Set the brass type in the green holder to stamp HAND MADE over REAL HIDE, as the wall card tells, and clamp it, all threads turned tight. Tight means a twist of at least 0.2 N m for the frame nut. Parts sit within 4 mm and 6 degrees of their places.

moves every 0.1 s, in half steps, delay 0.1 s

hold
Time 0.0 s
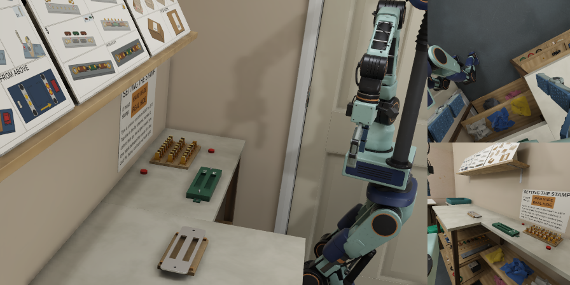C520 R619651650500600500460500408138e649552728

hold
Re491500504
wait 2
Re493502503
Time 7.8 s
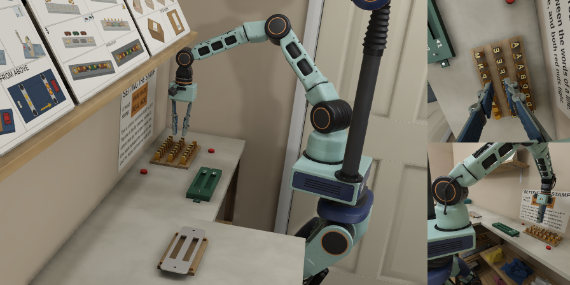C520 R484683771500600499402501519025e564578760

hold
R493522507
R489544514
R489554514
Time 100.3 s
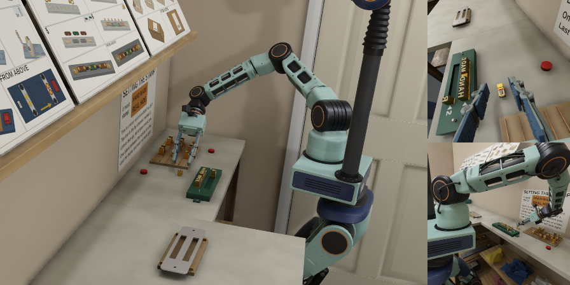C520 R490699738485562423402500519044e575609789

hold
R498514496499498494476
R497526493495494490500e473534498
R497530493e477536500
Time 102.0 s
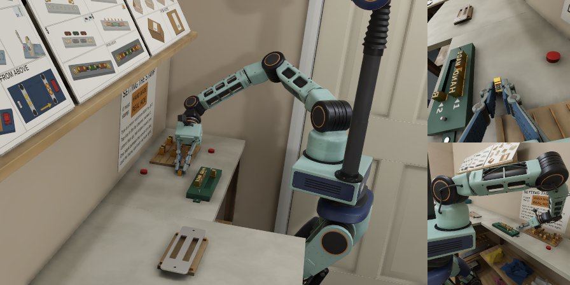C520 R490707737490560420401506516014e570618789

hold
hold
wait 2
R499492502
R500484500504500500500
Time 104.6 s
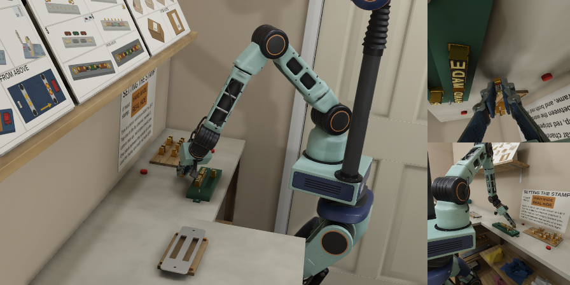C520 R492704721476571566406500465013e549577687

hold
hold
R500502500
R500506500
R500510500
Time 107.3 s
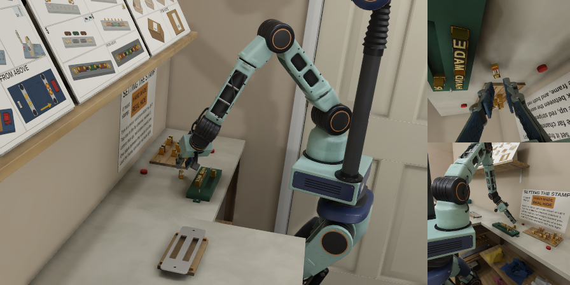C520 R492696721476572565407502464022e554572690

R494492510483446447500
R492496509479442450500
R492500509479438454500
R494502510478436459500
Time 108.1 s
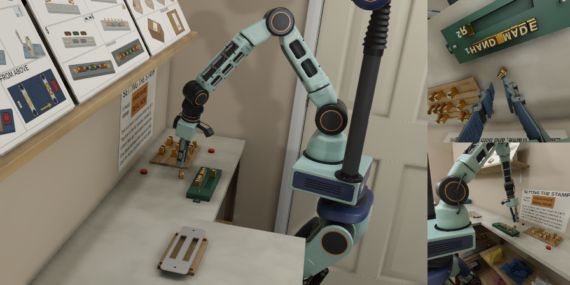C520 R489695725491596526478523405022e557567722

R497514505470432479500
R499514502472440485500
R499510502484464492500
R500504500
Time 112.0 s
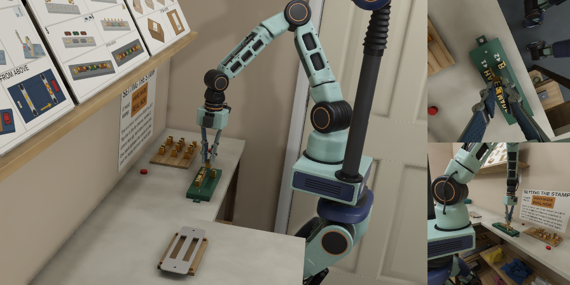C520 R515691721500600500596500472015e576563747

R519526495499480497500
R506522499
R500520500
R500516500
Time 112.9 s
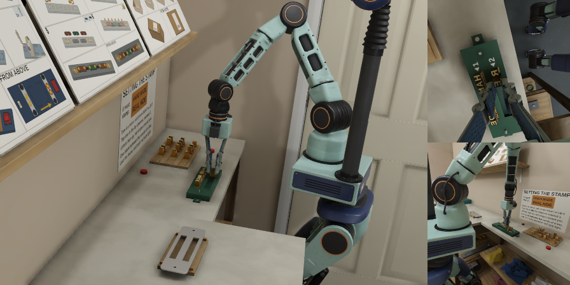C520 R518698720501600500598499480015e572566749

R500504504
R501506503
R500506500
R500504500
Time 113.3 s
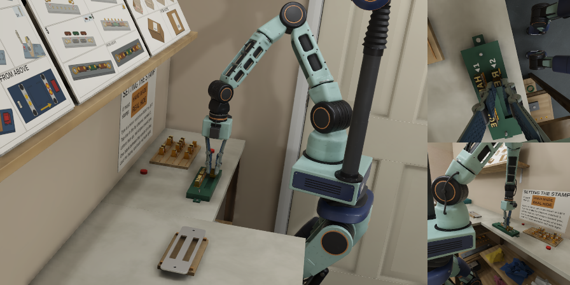C520 R518698721501600500598499481015e572566749

R500504500
R500506500
R499508502
R501508503
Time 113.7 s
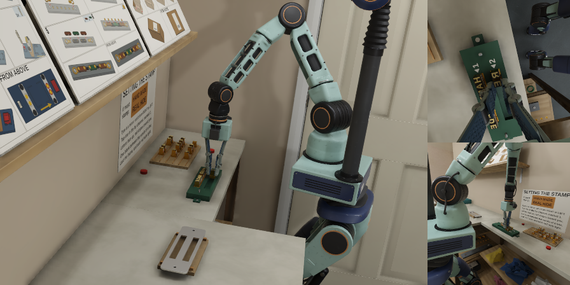C520 R518700721501600500598499481015e571567749

R500506504
R501504503
R501502503
hold
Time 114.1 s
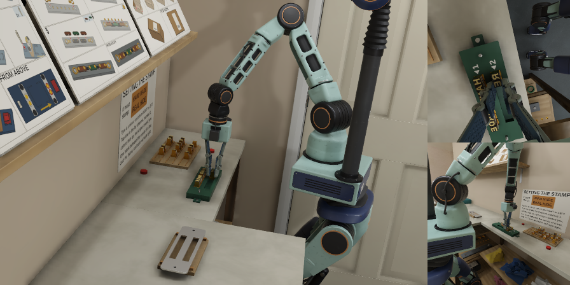C520 R518701721501600500598500481015e570567749

hold
R501500503500500500510
R501500503500500500506
hold
hold
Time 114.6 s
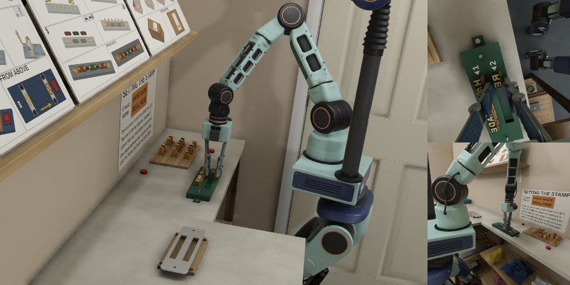C520 R518701722500600500598500481021e571567750

R501490498
R500470500
R494456506500500500503e527486502
R484452514e525492508
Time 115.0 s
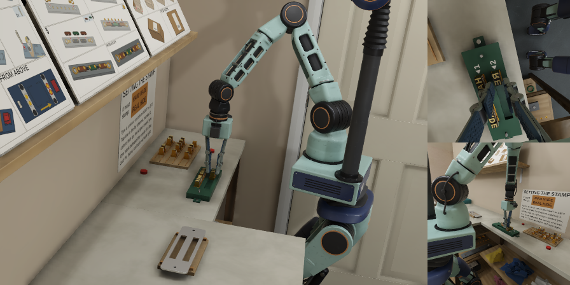C520 R518697722500600500598500481021e573565749

R464458532
R439466554
R424480571
R415492581
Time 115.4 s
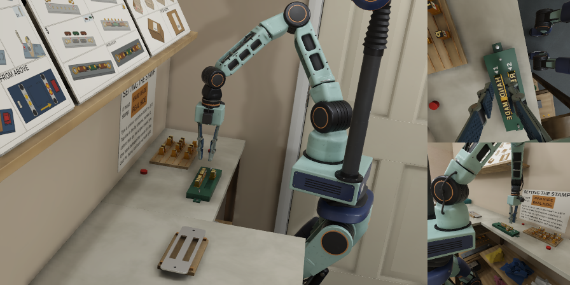C520 R508688731501600500598499481024e576566752

R412498582
R410500581
R412502582
R412502582e453562527
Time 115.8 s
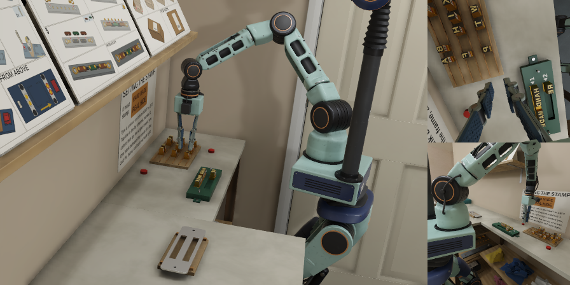C520 R489688749501600499598498481024e567577760

R413508580e451568522
R420516573e450566512
R437524557e456560506
R459530536
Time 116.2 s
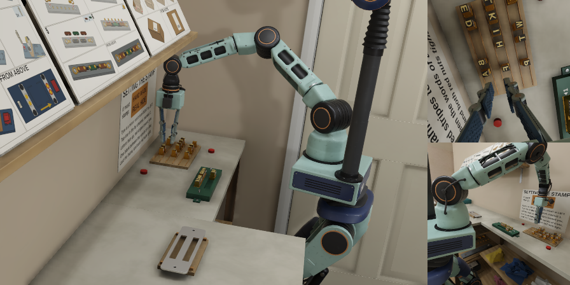C520 R472690766501600499598498481024e556591765

R481526516
R492510505
hold
hold
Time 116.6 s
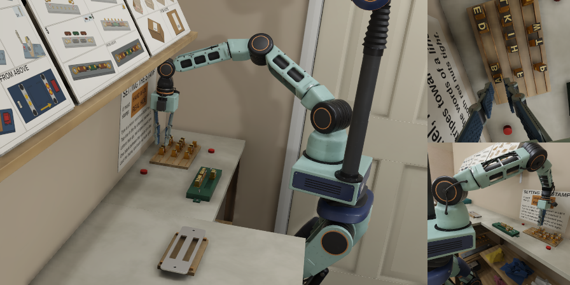C520 R468694769501600500598499481024e551598766

hold
R499514497502500501500
R499528494
R499532494
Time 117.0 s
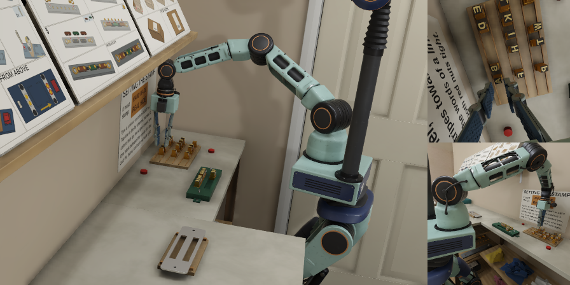C520 R468697769500600501598500481024e551599766

R501526498
R500514500
R500504500
hold
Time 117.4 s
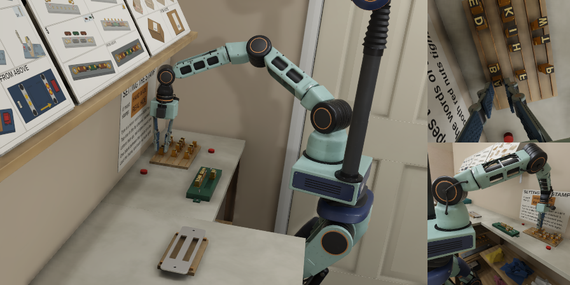C520 R468700768500600501598500481024e550600766

R500500500500500500488
hold
hold
hold
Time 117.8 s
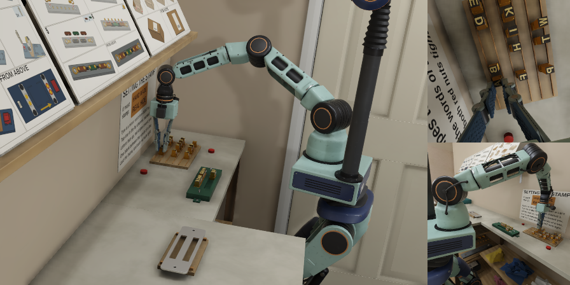C520 R468700768500600501598500481015e550600766

hold
R500500500500500500496
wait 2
R500486500
R500470500
R500458500
R502458497
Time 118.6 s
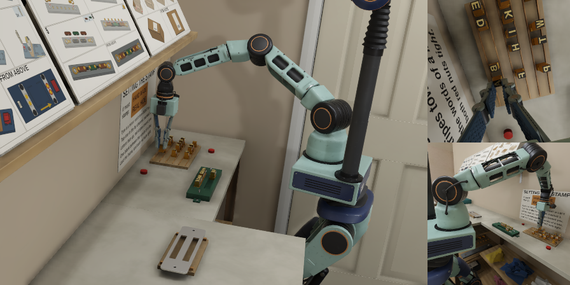C520 R468695768500600501598500481015e551598765

R512460488
R525464475
R546470451
R566478430e549438493
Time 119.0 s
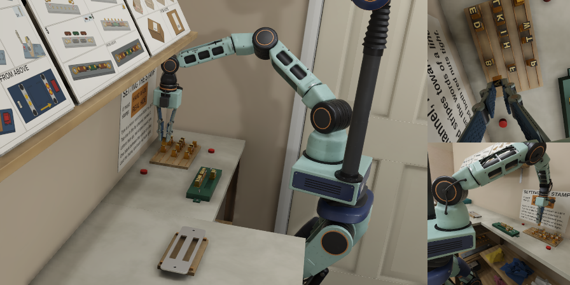C520 R472688764500600501598500481015e554592764

R580488420e551438489
R582496416
R584500413
R584498413
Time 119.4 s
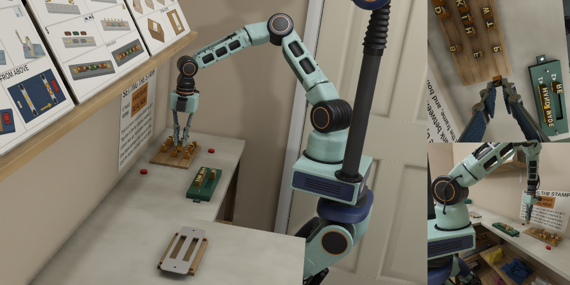C520 R489686747499600501598501481015e565578761

R583500415
R583504415
R579510417e525468466
R573518423
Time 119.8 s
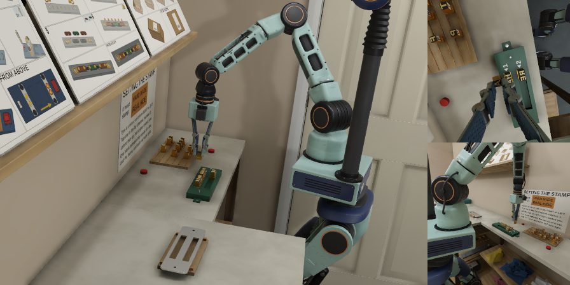C520 R507687728500600501598501481015e573567752

R555528445
R533536466
R514540485
R503536495
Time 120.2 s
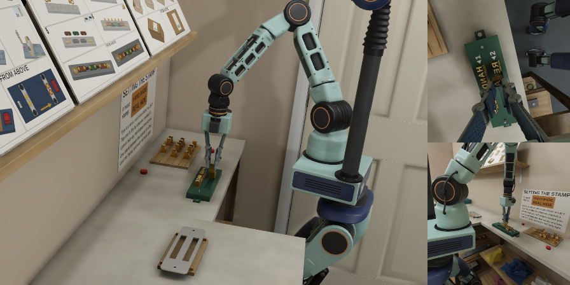C520 R517693717500600501598500481015e574563746

R500522500
R500508500500500500500
hold
hold
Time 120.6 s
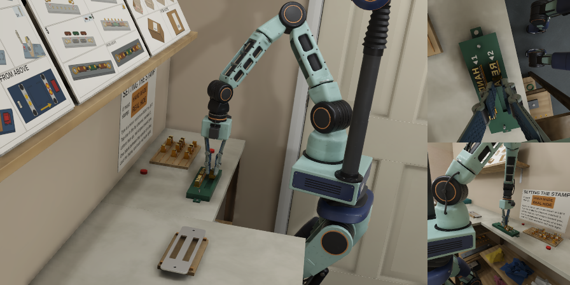C520 R517697717501600500598500481015e571565747

hold
R501502503
R500506504
R501508503
R499506502
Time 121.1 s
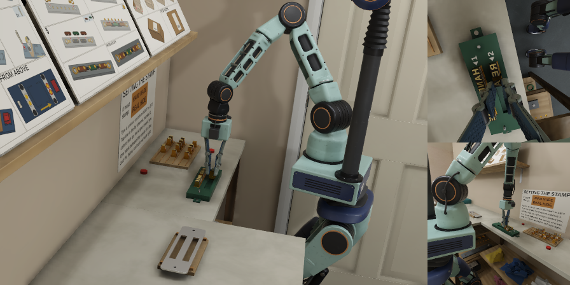C520 R517698717501600500598500481015e571566747

R500504500
R500504500
R502508501
R501508503
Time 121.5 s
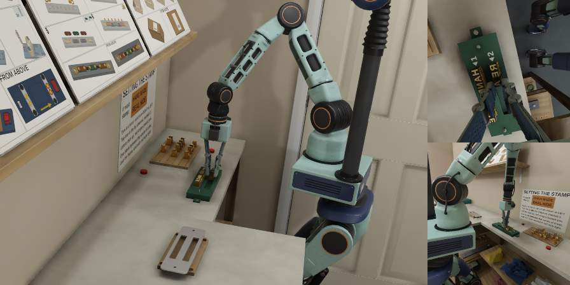C520 R517699717501600501598499481015e570566747

R500506504
R500506504
R501504503
hold
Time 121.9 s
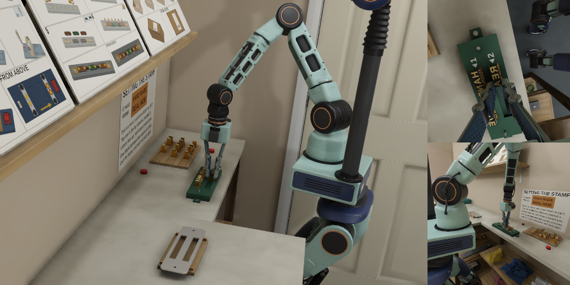C520 R517701718501600500598500481015e569567748

hold
R501500503500500500510
R501500503500500500506
hold
hold
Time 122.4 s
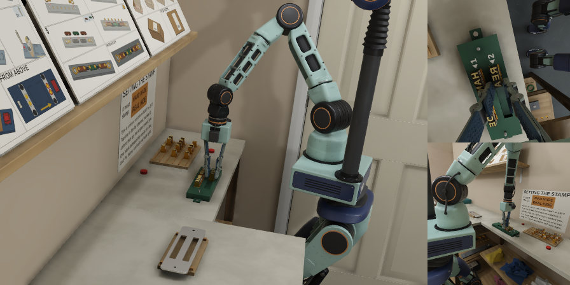C520 R517701719500600500598500481021e569567748

R501490498
R501474498
R498460508500500500503
R491452523
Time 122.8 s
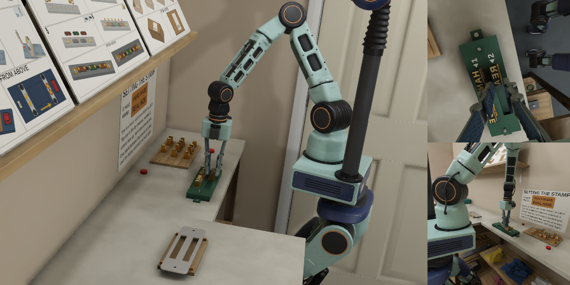C520 R517696719500600500598500481021e573565748

R480456548
R467468581
R460480607
R457492617e503532556
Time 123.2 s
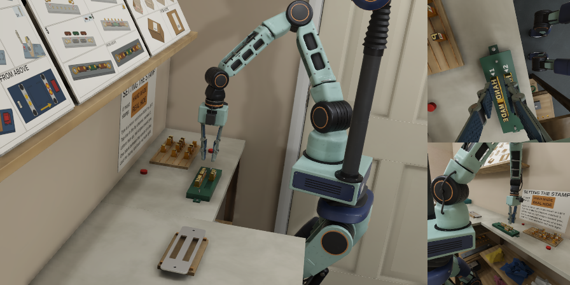C520 R511688735500600500598500481024e578565754

R456498618e498538557
R453500622e494542552
R455500620e491542546
R455500620e487544544
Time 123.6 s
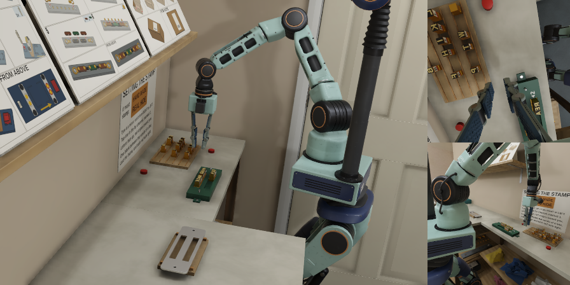C520 R502688761501600499598499481024e577575766

R453500619e482548541
R453502622e479552539
R457506612e475556534
R458514606
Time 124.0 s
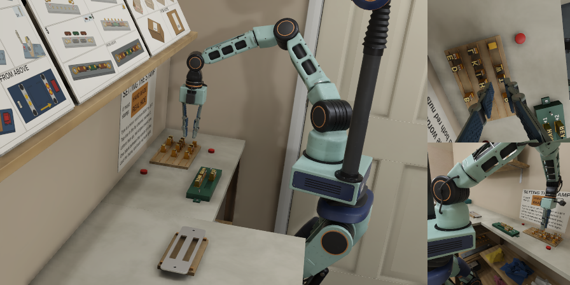C520 R493688784501600499598499481024e574583773

R465524587
R476530554
R488524523
R494512506
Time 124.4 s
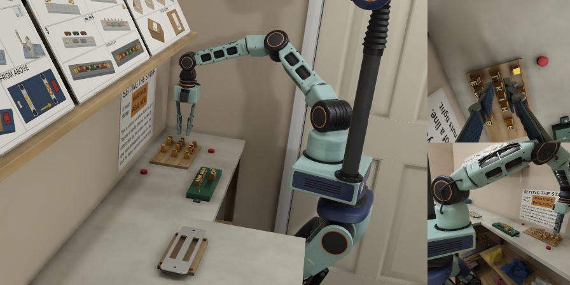C520 R487694800501600499598499481024e567597778

hold
hold
hold
R500502500
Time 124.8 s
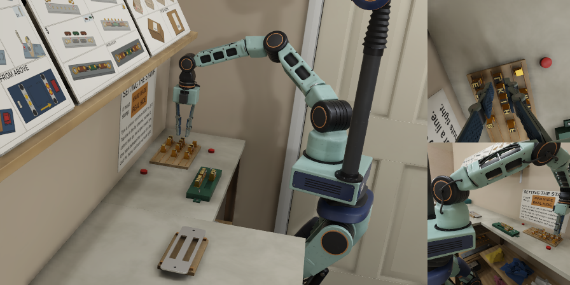C520 R487694800501600500598500481024e567597778

R500506500500502500500
R498510499
R498510499
R500510500
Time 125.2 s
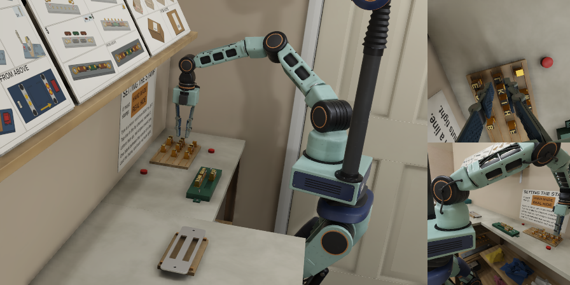C520 R487696800501600500598499480024e566597778

R500510500
R500512500
R500512500
R500510500
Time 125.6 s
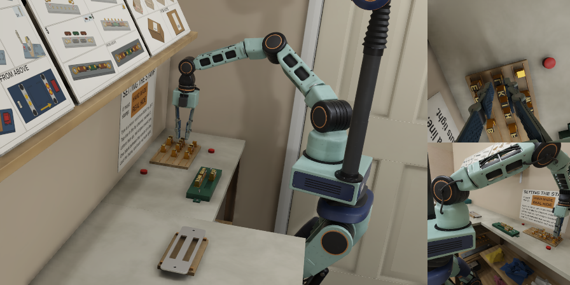C520 R487698801501600500598500480024e566598779

R500510500
R500510500
hold
hold
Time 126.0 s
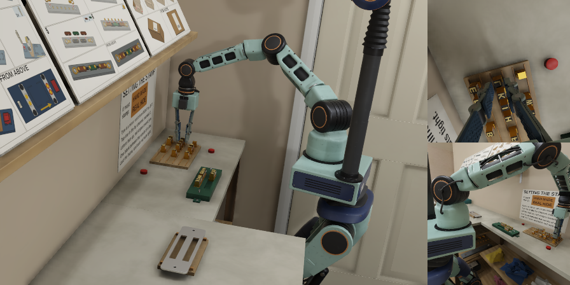C520 R487700801501600500598499480024e566599779

R500500500500500500488
hold
hold
hold
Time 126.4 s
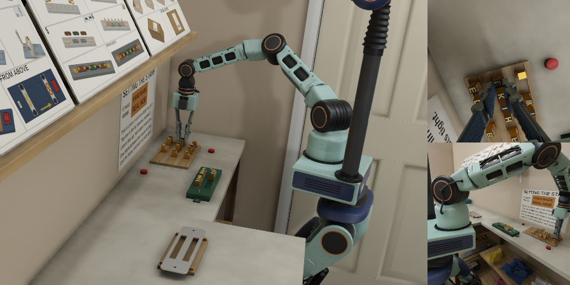C520 R487700801501600500598499480015e566599779

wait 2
R500484500502500501496
R500468500
R501458498
R502458497
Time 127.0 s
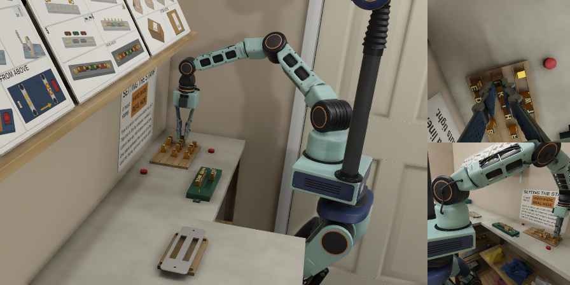C520 R487697800500600501598500480015e567597778

R506460483498500499500
R513462463
R524470430e529452483
R534478399e535442474
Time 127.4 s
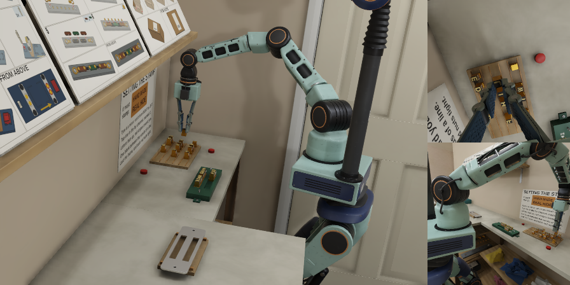C520 R489688797500600500598500480015e569591776

R541490384e530442467
R541498380
R543500376
R542500378
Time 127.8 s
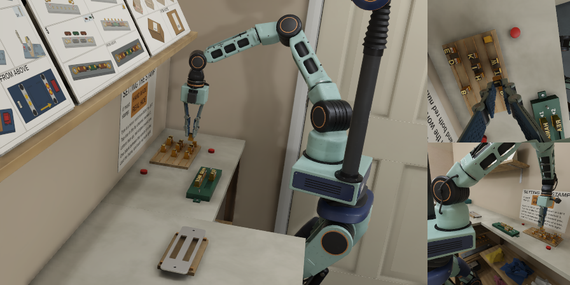C520 R496686773500600501598500480015e576578769

R543500376
R542500378
R543500376
R541502380498498499500e500474458
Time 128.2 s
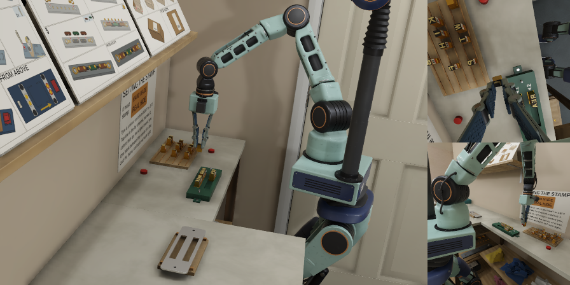C520 R505686746500600501598500480015e578568758

R540508381
R538516392
R528530416
R518540448
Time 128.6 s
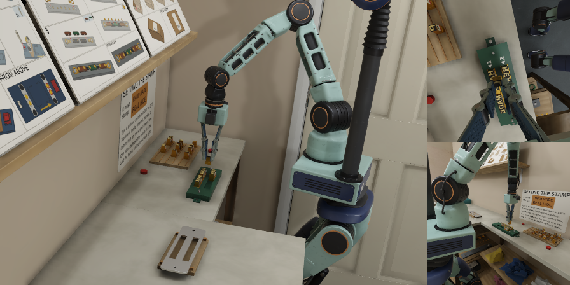C520 R515688718500600501598500481015e575563746

R507542476
R504538493498500499500
R500522500
R499506502
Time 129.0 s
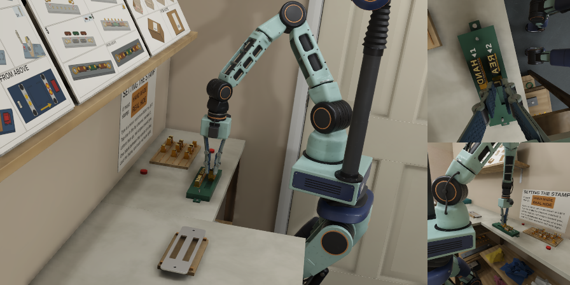C520 R517697713501600500598499481015e569566746

hold
hold
hold
R501502503
R500506504
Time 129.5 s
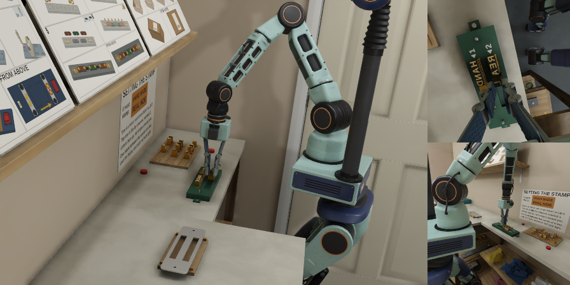C520 R516697714501600500598499481015e570566746

R500508504
R499506502
R500506500
R500506500
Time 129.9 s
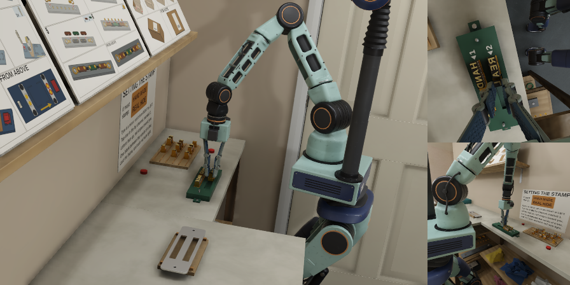C520 R516698714501600500598499481015e569567746

R499508502
R501508503
R501506503
R500504504
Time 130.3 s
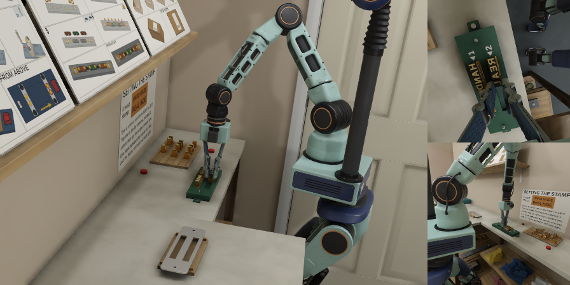C520 R516700714501600500598499481015e568567746

R500504504
R501502503
hold
hold
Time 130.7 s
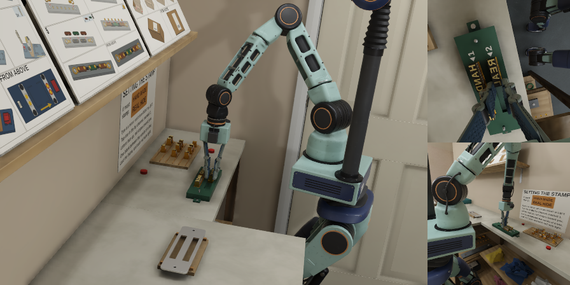C520 R516701715501600500598499481015e568567747

R501502503500500500510
R501502503500500500506
hold
hold
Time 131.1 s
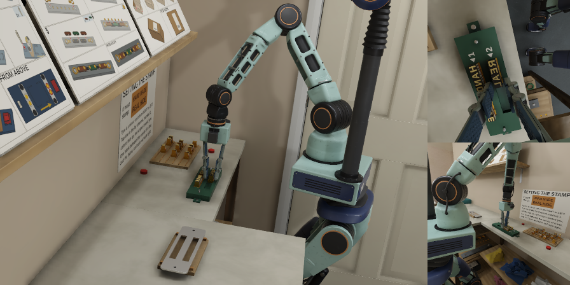C520 R517701715501600500598499481023e568567747

hold
hold
R500490500
R500472500
R498458508502500501503
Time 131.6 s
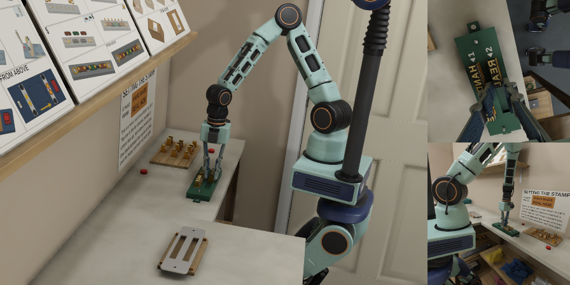C520 R517700715501600500598499481021e568567747

R495452520
R489456549
R482468583e533504539
R476480607
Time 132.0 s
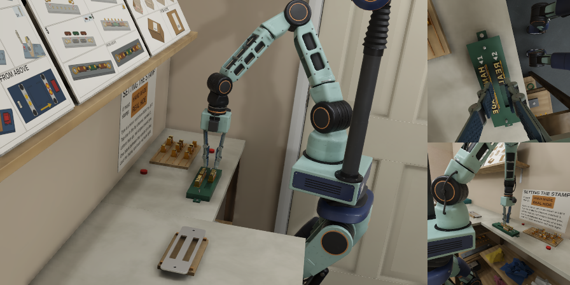C520 R515690720500600501598500481024e576563747

R474492618
R475498621
R474500623
R473500624
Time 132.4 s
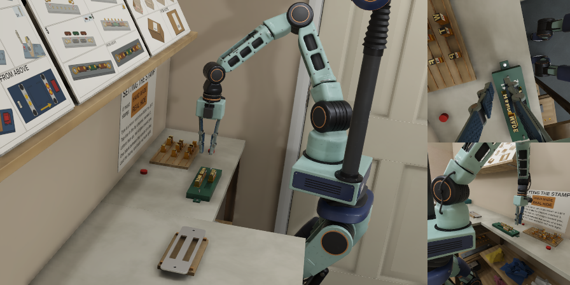C520 R510688745500600500598499481024e580567758

R472500621
R473500624
R473502620e497544547
R475506616
